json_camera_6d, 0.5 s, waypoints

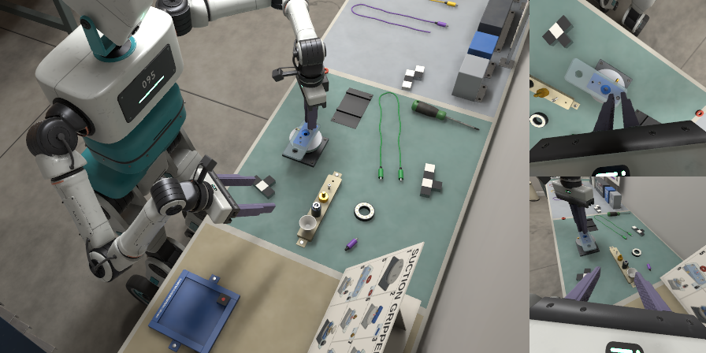R -14 42 1276, 70 1 71, 52 68 -52, 80. L 129 -155 1518, 7 57 82, -23 -79 57, 16. Base. Camera 1243, -6 -57 -82
{"right": {"position": [-0.014, 0.042, 1.276], "rotation": [0.488, -0.733, -0.474, 0.520, 0.680, -0.517], "gripper": 0.080}, "left": {"position": [0.129, -0.155, 1.518], "rotation": [-0.970, 0.229, -0.078, -0.232, -0.789, 0.569], "gripper": 0.016}, "base": [0.000, 0.000, 0.000]}

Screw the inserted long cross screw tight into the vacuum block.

{"right": {"position": [-0.014, 0.042, 1.276], "rotation": [0.488, -0.733, -0.474, 0.520, 0.680, -0.517], "gripper": 0.080}, "left": {"position": [0.129, -0.155, 1.518], "rotation": [-0.235, 0.803, -0.547, -0.969, -0.152, 0.192], "gripper": 0.016}, "base": [0.000, 0.000, 0.000]}
